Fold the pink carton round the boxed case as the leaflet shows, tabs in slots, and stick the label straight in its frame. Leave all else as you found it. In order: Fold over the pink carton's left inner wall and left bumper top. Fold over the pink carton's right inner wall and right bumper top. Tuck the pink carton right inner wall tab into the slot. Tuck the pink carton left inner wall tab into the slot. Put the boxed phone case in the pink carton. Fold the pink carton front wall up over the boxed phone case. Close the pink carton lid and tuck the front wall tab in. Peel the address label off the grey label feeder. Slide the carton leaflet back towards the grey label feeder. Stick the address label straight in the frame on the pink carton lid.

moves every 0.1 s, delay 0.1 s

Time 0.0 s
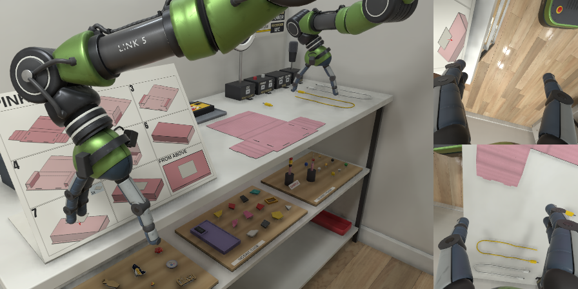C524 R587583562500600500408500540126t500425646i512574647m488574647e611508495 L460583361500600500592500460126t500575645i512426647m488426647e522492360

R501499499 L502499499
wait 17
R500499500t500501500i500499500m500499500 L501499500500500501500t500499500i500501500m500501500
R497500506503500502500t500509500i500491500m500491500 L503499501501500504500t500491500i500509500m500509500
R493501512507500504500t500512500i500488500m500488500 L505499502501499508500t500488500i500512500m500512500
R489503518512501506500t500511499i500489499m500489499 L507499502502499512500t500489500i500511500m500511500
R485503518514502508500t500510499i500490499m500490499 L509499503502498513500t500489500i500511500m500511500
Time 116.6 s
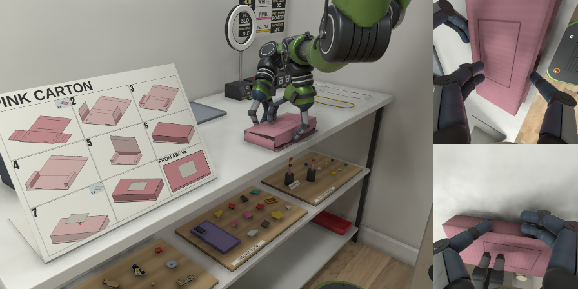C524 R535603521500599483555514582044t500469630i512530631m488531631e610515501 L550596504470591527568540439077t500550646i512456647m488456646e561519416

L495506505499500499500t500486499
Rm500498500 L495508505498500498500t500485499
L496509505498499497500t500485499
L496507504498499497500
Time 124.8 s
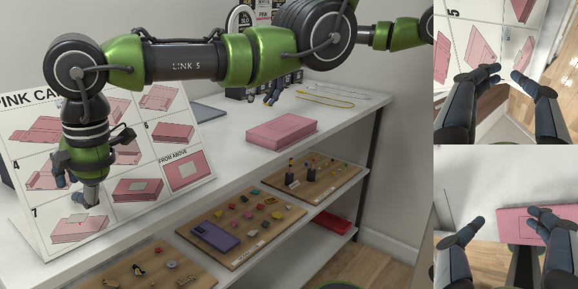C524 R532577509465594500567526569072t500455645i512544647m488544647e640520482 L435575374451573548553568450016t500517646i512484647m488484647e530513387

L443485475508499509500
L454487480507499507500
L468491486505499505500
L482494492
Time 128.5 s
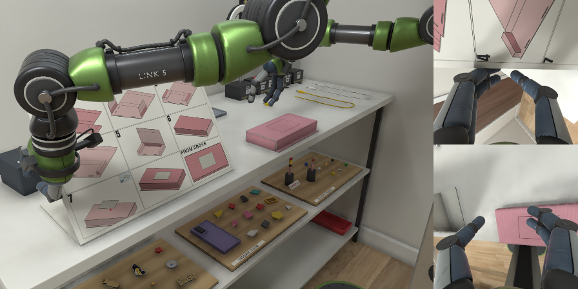C524 R532577510465594500567525569072t500455645i512544647m488544647e640520482 L421577388443562554544579457016t500517646i512484646m488484647e526512389

hold
hold
L507498505
L513498511i500500501
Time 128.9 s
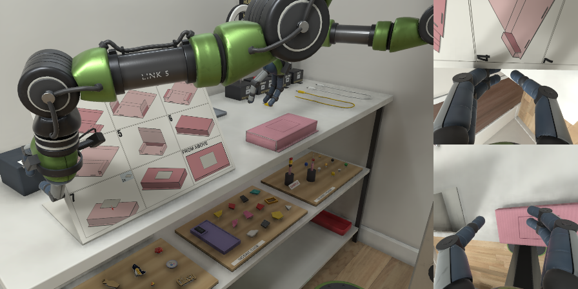C524 R532577510465594500567525570072t500455645i512544647m488544647e640520482 L421577388443562554544579457016t500517646i512484646m488484647e527512390

L520499519
L524498523
L527499526
L528499527
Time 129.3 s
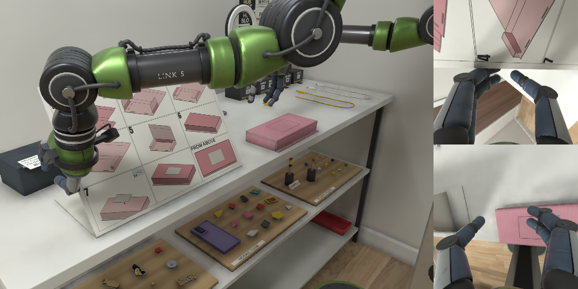C524 R532577510465594500567525569072t500455645i512544647m488544647e640520482 L428577395443562554544579457016t500517646i512484647m488484647e535515393

L528499527
L528499527
L528499527
L527499527
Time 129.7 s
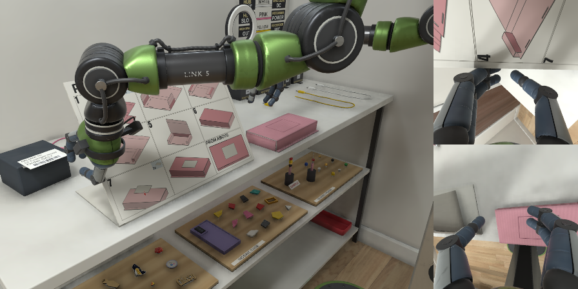C524 R532577510465594500567525569072t500455645i512544647m488544647e640520482 L436577404443562554545579457016t500517646i512484647m488484647e545518397

L525499524
L521499520
L514499513
hold
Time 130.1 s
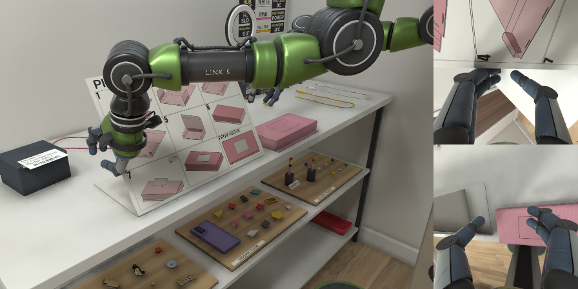C524 R532577510465594500567526569072t500455645i512544647m488544647e640520482 L443577411443562554544579457016t500517646i512484647m488484647e552519399

Li500500499
hold
hold
L496499495
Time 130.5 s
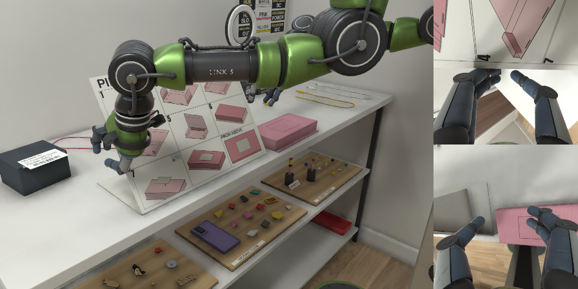C524 R532577510465594500567525570072t500455645i512544647m488544647e640520482 L443577411443562554544579457015t500517646i512484646m488484647e553519399

L489500489
L479500480
L471501474i500500501
L467501472
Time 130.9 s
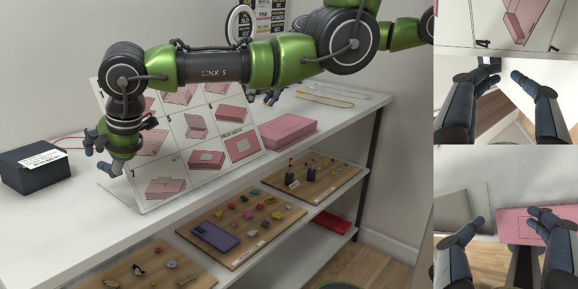C524 R533577510465594500567526569072t500455645i512544647m488544647e640520482 L438578406443561555544579457016t500517646i512484646m488484647e546518398

L465501476500499500500
L465501489501498501500
L464501504501496502500
L464501517502495503500
